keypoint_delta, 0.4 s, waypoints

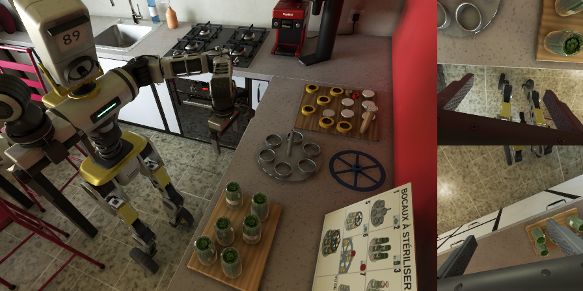R -368 427 345, 0 100 0, 55 0 84, 110. L -36 638 629, 0 100 0, -55 0 -84, 110. Base. Camera 1725, -7 73 68, 99 10 0

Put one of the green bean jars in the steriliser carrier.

R501500501500500499500500499 L500500502501500499501500499 B500500445
